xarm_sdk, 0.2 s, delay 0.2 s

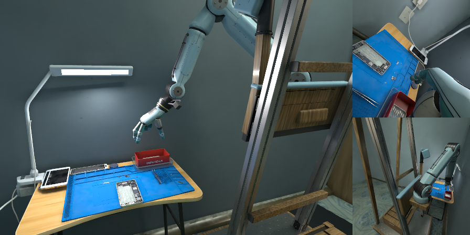R 468 487 155, 11 0 -99, 2 100 0, 96, tips 15 -10 124, 24 103 125, 7 103 125, -10 40 66, -21 39 59. Camera -378 722 451, 90 -38 -23, -39 -92 1
arm.set_servo_cartesian([468.2, 487.4, 154.8, 180.0, 6.2, 178.6])
arm.set_gripper_position(850)
arm.move_thumb(15.0, -9.7, 123.8)
arm.move_index(23.7, 102.7, 125.0)
arm.move_middle(6.5, 103.1, 125.2)
arm.move_ring(-9.9, 40.4, 65.8)
arm.move_little(-21.1, 39.3, 59.4)

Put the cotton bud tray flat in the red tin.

arm.set_servo_cartesian([462.9, 490.5, 158.7, 180.0, 6.2, 178.7])
arm.move_thumb(15.0, -9.7, 124.1)
arm.move_index(23.8, 102.7, 125.0)
arm.move_middle(6.6, 102.9, 125.2)
arm.move_ring(-9.8, 40.1, 65.2)
arm.move_little(-21.7, 39.4, 59.0)
